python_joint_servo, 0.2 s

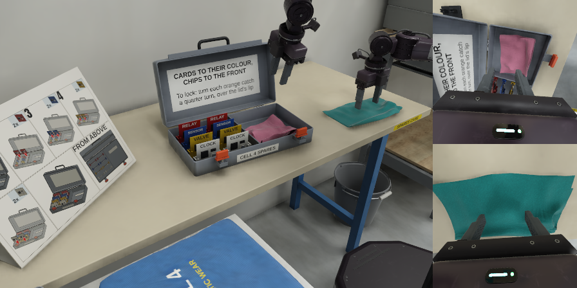R joints -3 1 -36 97 -11 -94 47, 354 6 39, 0 0 -100, 1 -100 0, 79. L joints 36 92 -52 123 -63 -14 28, 396 381 203, 26 0 -97, -97 0 -26, 41. Torso joints 884. Base. Camera -432 1086 638, 73 -43 -53, -51 -86 0
right.servo_j([-0.053, 0.018, -0.627, 1.695, -0.199, -1.643, 0.817])
right.gripper.move(0.079)
left.servo_j([0.636, 1.604, -0.900, 2.142, -1.098, -0.250, 0.490])
left.gripper.move(0.041)
torso.move(0.884)
base.move(0.000, 0.000, 0.000)

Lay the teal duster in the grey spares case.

right.servo_j([-0.048, 0.022, -0.635, 1.665, -0.195, -1.615, 0.822])
